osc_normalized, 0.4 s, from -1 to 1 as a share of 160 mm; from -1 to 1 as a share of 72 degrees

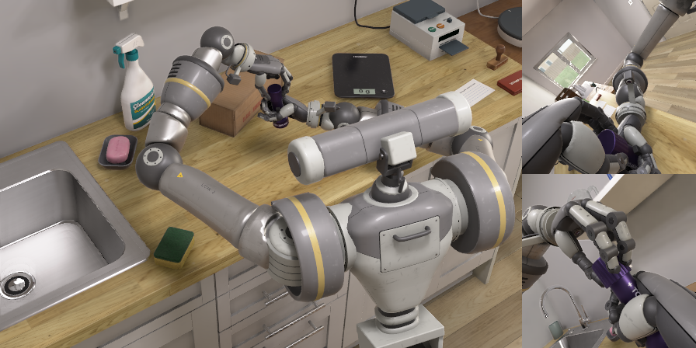R 611 99 206, -18 97 -15, 92 22 33, 0, tips 0 48 93, 15 33 77, 5 32 62, -7 22 58, -14 24 65. L 617 58 258, 2 -20 -98, 7 98 -20, 24, tips 15 -21 104, 20 -56 105, 5 -59 104, -9 -36 47, -19 -36 42. Camera -750 573 1335, 70 -24 -67, -34 -94 -1

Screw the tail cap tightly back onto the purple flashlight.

[0.000, 0.000, 0.000, 0.000, 0.000, 0.000, 1.00, 0.000, 0.000, 0.000, 0.000, 0.000, 0.000, 0.000, 0.000, 0.000, 0.000, 0.000, 0.000, 0.000, 0.000, 0.000, 0.007, 0.008, -0.003, 0.011, -0.122, -0.597, 0.77, -0.007, -0.003, 0.005, 0.001, -0.003, 0.006, 0.000, 0.000, 0.000, 0.000, 0.000, 0.000, 0.000, 0.000, 0.000]
